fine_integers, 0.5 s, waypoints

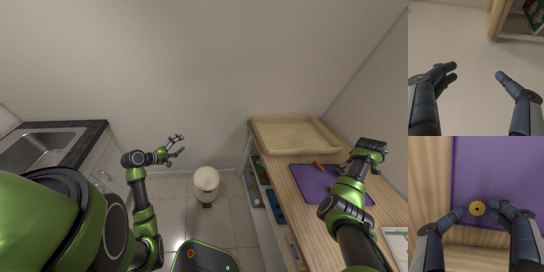R 680 -600 888, 0 -1 -100, -51 86 -1, 42, tips 0 -30 145, 12 29 146, -12 29 146. L 523 264 1013, 84 -54 0, 0 -1 -100, 70, tips 0 44 145, 12 -42 147, -12 -42 147. Base. Head 16 46. Camera 111 21 1550, 67 19 -72, 28 -96 0
67984,-59989,88801,-8387,30257,-136,4157,0,-2971,14534,1151,2875,14643,-1152,2917,14644,52292,26418,101342,-8842,16127,-16261,6958,0,4429,14527,1151,-4244,14651,-1152,-4236,14658,0,0,0,2802,8020

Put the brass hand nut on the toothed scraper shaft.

67993,-59982,88137,-8392,30254,-208,2379,0,-2015,14531,1152,1939,14640,-1152,1981,14640,52289,26427,101340,-8850,16124,-16267,7005,0,4477,14526,1151,-4247,14647,-1152,-4244,14651,-18,-6,1,2786,8012
